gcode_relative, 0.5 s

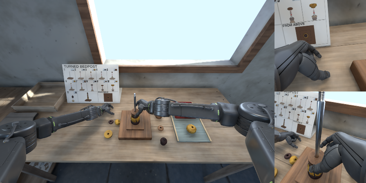R 522 9 937, -2 57 -82, 100 3 0, 38, tips 12 4 105, 13 74 105, 5 36 62, -8 34 55, -18 33 50. L 630 182 797, 17 -54 -82, -96 -27 -2, 28, tips 12 -11 105, 12 -68 106, 6 -37 62, -8 -34 55, -18 -33 50. Base. Head 0 42. Camera 138 1 1433, 74 0 -67, 0 -100 0

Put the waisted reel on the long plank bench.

T1 G91 G1 X0.6 Y0.7 Z-0.7 A0.0 B0.0 C0.0 S14.0
T1 M100 (thumb) 0.1 6.8 -0.2
T1 M100 (index) 0.0 -10.2 -0.5
T1 M100 (middle) 0.0 0.0 -1.1
T1 M100 (ring) 0.0 0.0 -1.0
T1 M100 (little) -0.2 0.0 -1.1
T2 G91 G1 X-0.2 Y0.1 Z0.6 A0.0 B0.0 C0.0 S57.5
T2 M100 (thumb) -0.1 12.5 -0.7
T2 M100 (index) -0.1 -13.5 -0.7
